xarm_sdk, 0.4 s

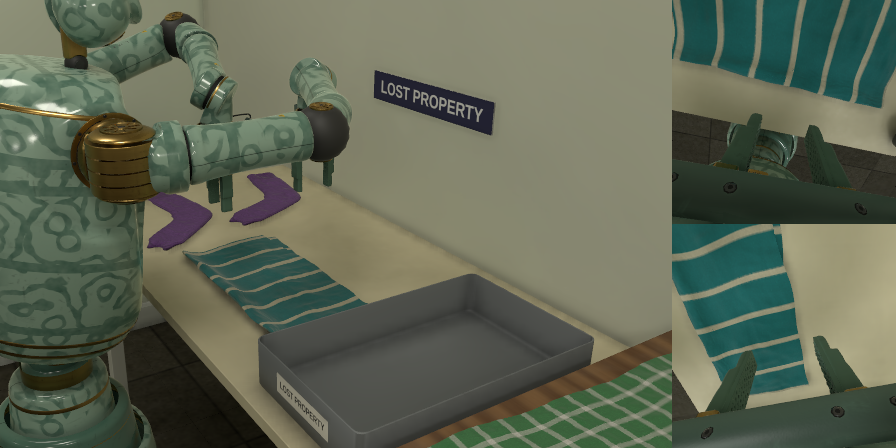R 539 -25 209, 0 0 -100, 100 0 0, 60. L 332 -23 208, 1 0 -100, 0 -100 0, 46. Base. Camera -235 -1272 704, 52 77 -37, 83 -55 1
right.set_servo_cartesian([539.4, -24.6, 209.3, -179.8, 0.1, 89.8])
right.set_gripper_position(466)
left.set_servo_cartesian([331.9, -22.7, 208.1, 179.9, -0.4, -0.2])
left.set_gripper_position(354)
base.move(0.0, 0.0, 0.0)

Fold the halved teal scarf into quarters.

right.set_servo_cartesian([544.6, -14.1, 122.6, -179.2, 0.2, 87.8])
right.set_gripper_position(547)
left.set_servo_cartesian([345.5, -13.4, 122.9, 179.9, -4.1, 1.2])
base.move(0.0, -0.1, 0.0)
